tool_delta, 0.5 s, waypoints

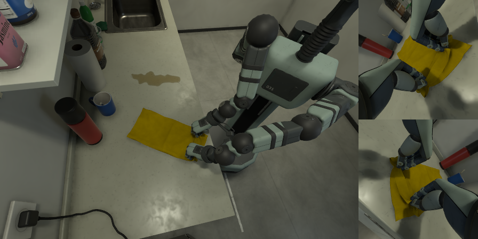R 137 739 337, -1 100 0, -97 -1 -23, 0, tips 12 33 105, 18 40 105, 2 40 105, -10 38 102. L 112 738 244, -2 100 0, 87 2 -50, 0, tips 14 -32 105, 18 -42 106, 3 -38 105, -11 -38 102. Camera 755, 6 87 49, 100 -7 0

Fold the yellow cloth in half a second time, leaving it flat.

R504499502500500500500t502511495i500502500m501506500r499512502 L500500500t500481492i498511495m501505497r500500500
